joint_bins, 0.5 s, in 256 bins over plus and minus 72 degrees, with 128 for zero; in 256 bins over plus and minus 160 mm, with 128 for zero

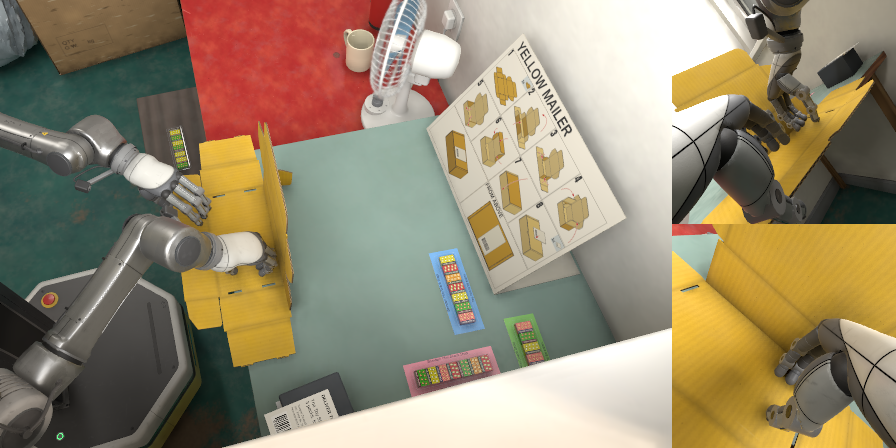R joints 2 13 -42 104 -12 -69 42, 491 -95 800, -3 0 -100, 100 9 -3, 34, tips 15 26 134, 25 77 136, 6 76 136, -11 76 131. L joints -18 18 -38 112 28 -19 -26, 401 41 809, 39 -39 -83, -61 57 -55, 68, tips 12 -7 134, 25 -91 136, 7 -91 135, -11 -92 131. Torso joints 864. Base. Camera 499 -553 1823, 17 43 -89, 96 -29 4

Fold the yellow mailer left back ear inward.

128 128 128 128 128 128 128 95 128 128 128 128 126 127 128 127 129 128 128 128 140 111 135 135 96 76 169 133 128 125 129 128 128 128 128 128 128 128 128 128 128 128 128 128
